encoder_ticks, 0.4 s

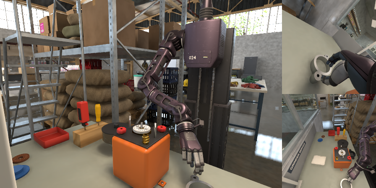R joints 36 15 -84 85 1 -41 54, 435 109 72, 14 12 -98, 76 63 19, 35, tips 13 17 104, 20 65 105, 5 65 105, -8 34 55, -18 33 50. Torso joints 782. Base. Camera 910 246 409, -78 -60 -18, -61 79 0
2461,2221,1090,3011,2055,1581,2666,35,13,17,104,20,65,105,5,65,105,-8,34,55,-18,33,50,782,0,0,2048

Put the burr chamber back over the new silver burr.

2448,2216,1095,2987,2035,1605,2671,43,13,12,104,20,67,105,5,67,105,-8,34,56,-18,32,49,782,0,0,2048
